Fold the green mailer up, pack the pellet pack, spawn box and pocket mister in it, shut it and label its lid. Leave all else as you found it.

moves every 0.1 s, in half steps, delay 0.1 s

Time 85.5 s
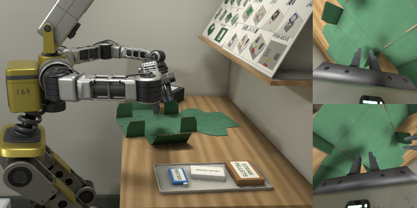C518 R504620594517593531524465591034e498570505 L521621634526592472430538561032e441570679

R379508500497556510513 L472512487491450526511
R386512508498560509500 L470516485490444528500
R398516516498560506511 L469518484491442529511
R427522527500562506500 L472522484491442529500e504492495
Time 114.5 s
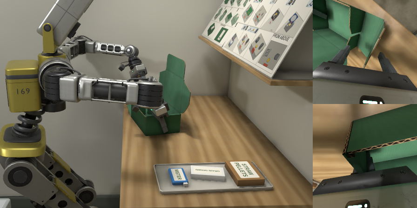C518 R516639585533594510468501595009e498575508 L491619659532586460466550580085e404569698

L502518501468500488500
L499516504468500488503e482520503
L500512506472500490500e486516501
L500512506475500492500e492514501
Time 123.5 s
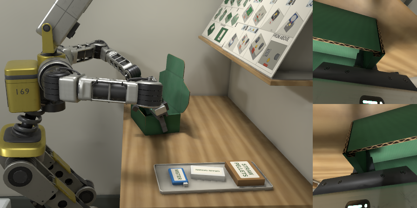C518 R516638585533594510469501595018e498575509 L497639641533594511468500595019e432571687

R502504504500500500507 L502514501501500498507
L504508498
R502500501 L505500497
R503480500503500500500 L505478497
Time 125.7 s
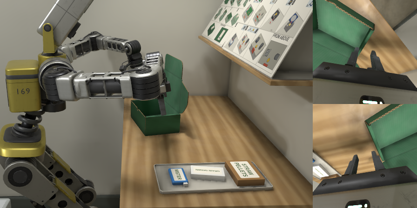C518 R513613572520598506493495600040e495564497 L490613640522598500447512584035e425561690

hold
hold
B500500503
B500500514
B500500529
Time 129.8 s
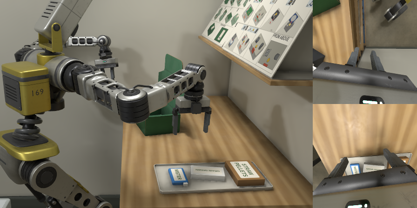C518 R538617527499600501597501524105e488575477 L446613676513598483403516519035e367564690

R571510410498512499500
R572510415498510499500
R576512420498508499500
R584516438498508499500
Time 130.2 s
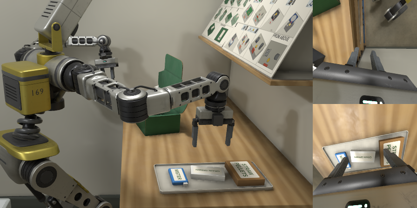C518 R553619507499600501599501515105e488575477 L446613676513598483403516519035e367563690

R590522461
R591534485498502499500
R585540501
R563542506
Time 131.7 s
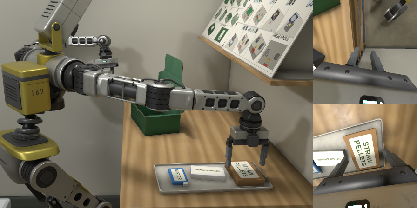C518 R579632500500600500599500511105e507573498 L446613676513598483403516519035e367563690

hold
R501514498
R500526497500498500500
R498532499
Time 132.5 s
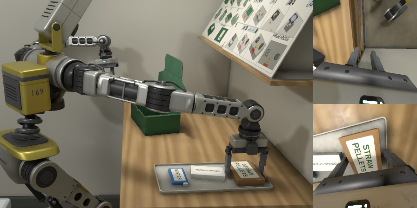C518 R579639500500600500599500512105e507575499 L446613676513598483403516519035e367563690

R500498500500500500494
hold
hold
hold
R500500500500500500490
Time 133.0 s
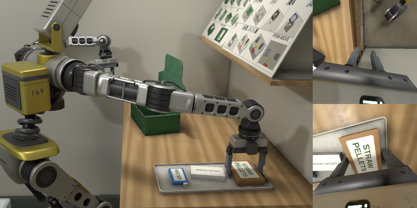C518 R579639500500600500599500512099e507575498 L446613676513598483403516519035e367563690

hold
R497500500500500500490
R497500500500500500490
R498500499500500500490
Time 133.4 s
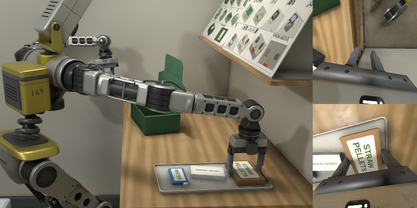C518 R579639500500600500599500512090e507575498 L446613676513598483403516519035e367563690

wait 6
R498500499
hold
hold
hold
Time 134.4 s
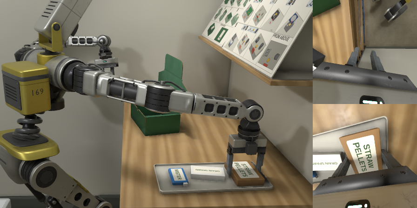C518 R579639499500600500599500512089e507575498 L446613676513598483403516519035e367563690

R497482500
R492460501500498500500
R472444502500494500500
R451436505500488500500
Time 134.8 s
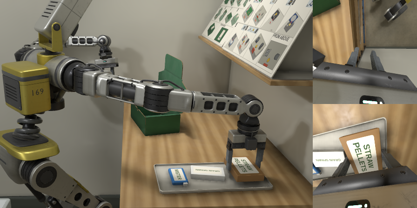C518 R577633500500600500599500513089e506574496 L446613676513598483403516519035e367563690

R425434508502484501500
R407440513502480501500e432506432
R404450529502482501500e436512446
R409460549500486503500e452512464
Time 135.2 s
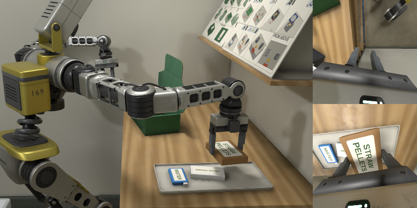C518 R560620502501600500597499526089e493573482 L446613676513598482403516519035e367564690

R418474572500492503500e470508480
R425488591502496501500e487504491 L500500500
R429494600e502502501
R429494602
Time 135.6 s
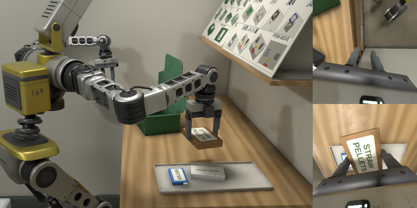C518 R542615518501600500595499531089e486575476 L446613676513598483403516519035e367563690

R431494604
R431496604
R432496605
R435494608
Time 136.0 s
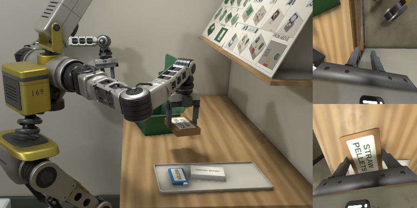C518 R527614541501600500595499531089e490574479 L446613676513598483403516519035e367564690

R444496610
R453498615500500503500
R457498618e569480595
R460498618e564478604
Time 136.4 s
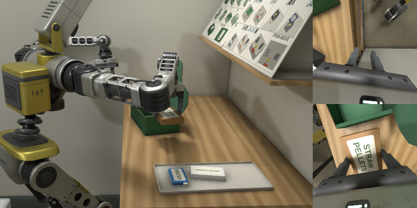C518 R515613565500600500595500531089e503572492 L446613676513598483403516519035e367564690

R463498618e554480609
R464502616e545486614
R470506616e534488615
R478514612e522492613
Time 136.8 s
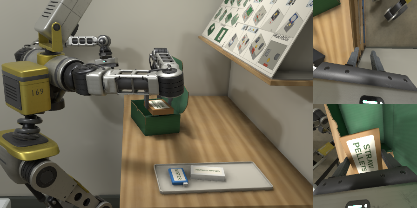C518 R507613591500600499595500531089e515567516 L446613676513598483403516519035e367563690

R485530595
R492548572
R498566543
R502578523
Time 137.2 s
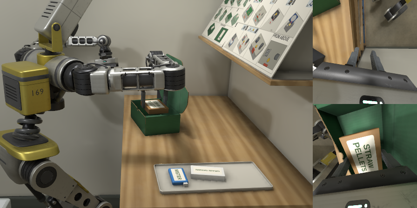C518 R504621609500600500595500531089e518568538 L446613676513598483403516519035e367563690

R502574510
R502562504
R502542501
R500526500500500500510
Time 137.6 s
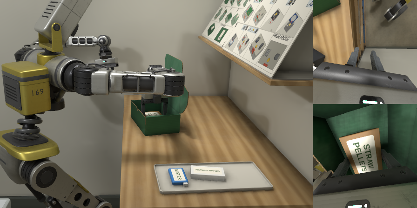C518 R505637611500600500595500531089e518575541 L446613676513598483403516519035e367563690

R500512500
R500504500
hold
hold
hold
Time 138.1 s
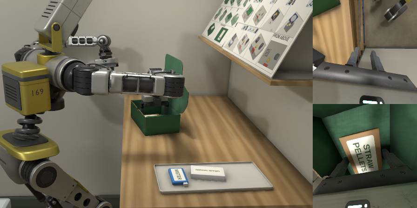C518 R505639611500600500595500531099e518576541 L446613676513598483403516519035e367563690

R500478500
R501454498
R499432492e501466490 Le500500500
R497422482
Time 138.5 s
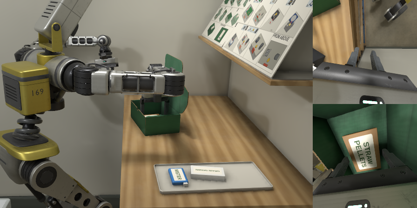C518 R505632611500600500595500531099e519574541 L446613676513598483403516519035e367563690

R501422462
R506432437
R513454414
R520474396500500500497
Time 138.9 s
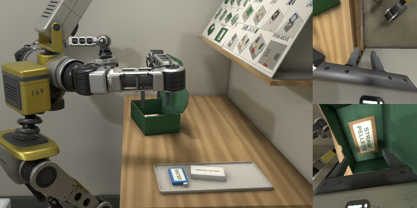C518 R505616600500600500595500531099e518567532 L446613676513598482403516519035e367563690

R528488387
R532496385
R536500386499500502495
R540502385497500500489
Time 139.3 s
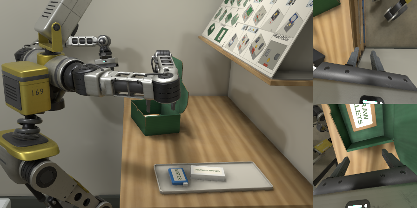C518 R512614576500600501595499531091e512569507 L446613676513598482403516519035e367564690

R542504386
R541504390498496499497
R541506396500488500500
R540510403500476500500e443516449 Le500498500
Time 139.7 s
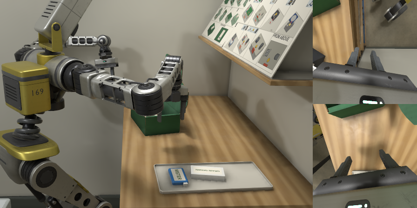C518 R521615551500600501594500533082e498572486 L446613676513598482403516519035e367564690

R538514415498458499500
R538518425498444499500
R537520429497438500500
R537522429498436499500
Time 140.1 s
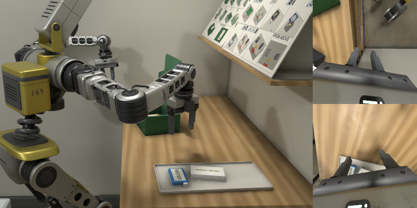C518 R529618532500600501578500563082e486575476 L446613676513598482403516519035e367563690

R535522430498436499500e476506485
R537520432498436499500e484506491
R538520430500436500500e484506491
R535522430500440500500
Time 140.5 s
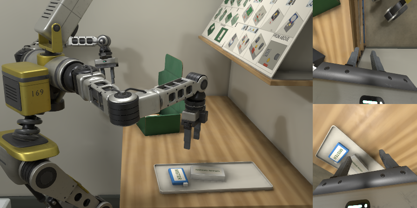C518 R538623517500600500539500592082e481576473 L446613676513598483403516519035e367564690

R537528432498454499500
R536530433498470499500
R531530442498484499500
R525526455
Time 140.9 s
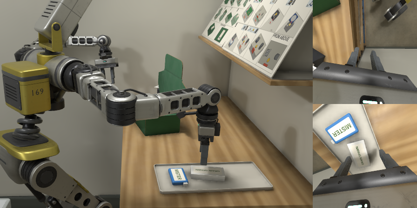C518 R545629502500600500510500600082e480575472 L446613676513598483403516519035e367563690

R515514476
R504504493500500500500
hold
hold
hold
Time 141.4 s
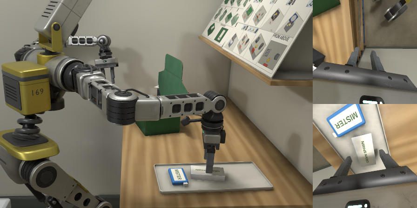C518 R548632497500600500508500600082e480575473 L446613676513598483403516519035e367563690

hold
R500508500
R499520502
R500528503e502506501
R502528501e502506501
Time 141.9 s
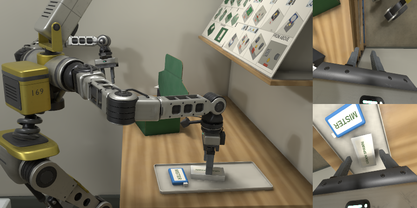C518 R548634497500600500509500600082e480575473 L446613676513598483403516519035e367563690

R500526500e502506501
R500522500
R500514500
R500504500
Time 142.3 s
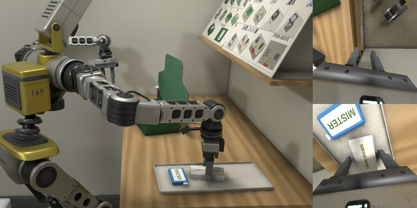C518 R548640498500600500509500600082e481576473 L446613676513598483403516519035e367563690

hold
R500500500500500500491
R500500500
hold
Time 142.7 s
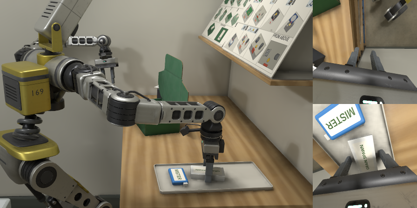C518 R548640498500600500509500600077e481576473 L446613676513598483403516519035e367563690

hold
R500500500500500500487
hold
R500500500500500500491
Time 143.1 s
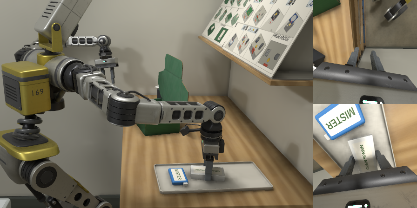C518 R548640498500600500509500600060e481576473 L446613676513598483403516519035e367563690

hold
hold
hold
R499482502
R496462507500504500490
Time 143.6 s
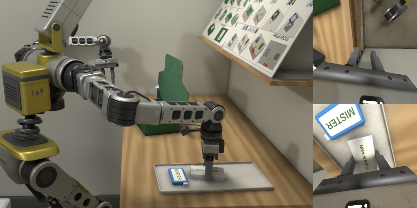C518 R548640498500600500509500600057e481576473 L446613676513598483403516519035e367563690

R488454524500516500500
R475454545500528500500
R465458570500542500500
R455462587502556501500e503504503
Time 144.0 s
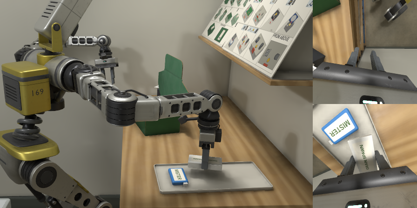C518 R545631503500600500520500598056e480576472 L446613676513598483403516519035e367563690

R450466596502562501500e513504509 Le500504500
R447468599502562501500e524502515
R446470601502562501500
R449468601502564501500
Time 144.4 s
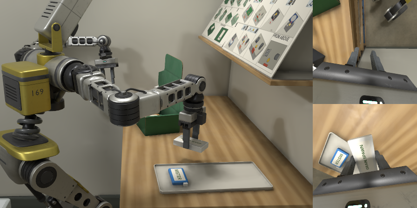C518 R534623523500600500560500580056e482576474 L446613676513598483403516519035e367564690

R449470601502562501500
R450472602502556501500
R453478605502544501500
R456486607502530501500
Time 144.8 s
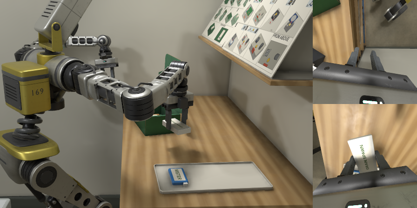C518 R523616546500600500589500545056e492574481 L446613676513598483403516519035e367563690

R459492610500516500500
R464496611500506500500
R465498612
R465500612502500501500e550478605
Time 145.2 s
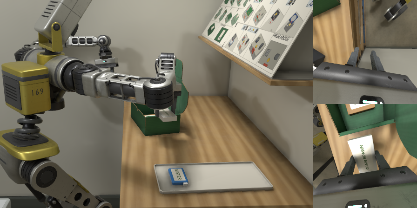C518 R514614570501600499595500531056e508570499 L446613676513598483403516519035e367563690

R467502613
R472504610
R480516604
R488528592
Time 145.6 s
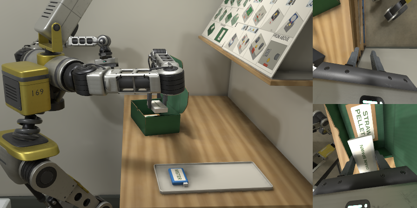C518 R506615595500600499595500531056e517566524 L446613676513598483403516519035e367564690

R496546567
R499562541
R502564523
R502556510
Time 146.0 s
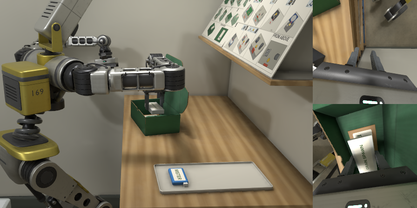C518 R504625610500600500595500531056e518570539 L446613676513598483403516519035e367564690

R503540503
R501524498500500500510
R501512498500500500505
hold
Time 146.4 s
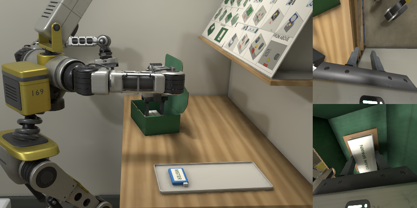C518 R505634611500600500595500531065e518574541 L446613676513598483403516519035e367564690

R500500500
R500498500500500500510
hold
R500500500
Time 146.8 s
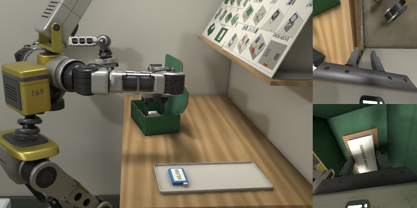C518 R505634611500600500595500531070e519574541 L446613676513598483403516519035e367564690

hold
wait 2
R498478499
R500454494
R500434482
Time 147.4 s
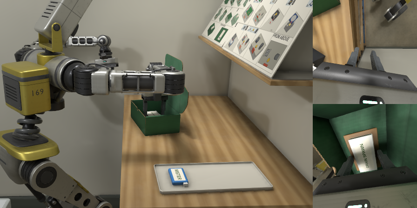C518 R505631611500600500595500531071e519573541 L446613676513598483403516519035e367564690

R501426464e498466465
R505436439e496472436
R511452415e490484416
R519472398
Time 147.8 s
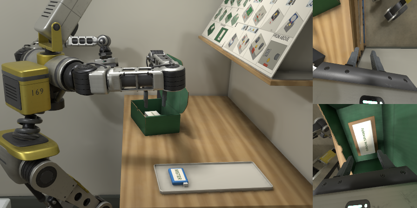C518 R505617601500600500595500531071e518567532 L446613676513598482403516519035e367563690

R523488389
R526496386
R529500386500500500503
R532502385
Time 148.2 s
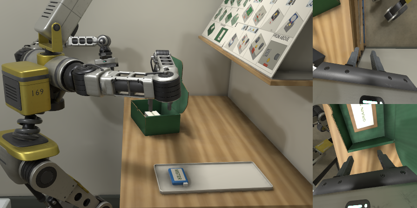C518 R511614576500600501595500531071e512568508 L446613676513598482403516519035e367564690

R533504387497500500503
R532504388
R529508386497502500500
R523514386498506499500e418522433
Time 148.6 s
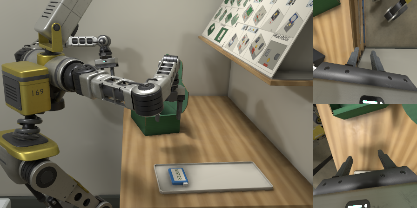C518 R518615551500600500595500531075e497573486 L446613676513598482403516519035e367564690

R516518388500510500500
R509526387500514500500
R506532387498516499500
R505532389498516499500e416514466
